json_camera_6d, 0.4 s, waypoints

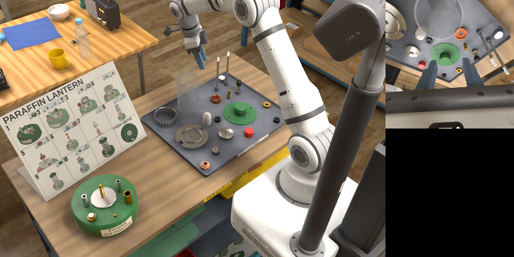R 36 -244 1495, 31 72 62, 14 -68 72, 44. Base. Camera 1074, 0 -72 -69
{"arm": {"position": [0.036, -0.244, 1.495], "rotation": [-0.941, 0.139, 0.309, 0.136, -0.679, 0.721], "gripper": 0.044}, "base": [0.000, 0.000, 0.000]}

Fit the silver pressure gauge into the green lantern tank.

{"arm": {"position": [0.094, -0.323, 1.570], "rotation": [-0.791, -0.141, 0.595, 0.556, -0.572, 0.603], "gripper": 0.044}, "base": [0.000, 0.000, 0.000]}
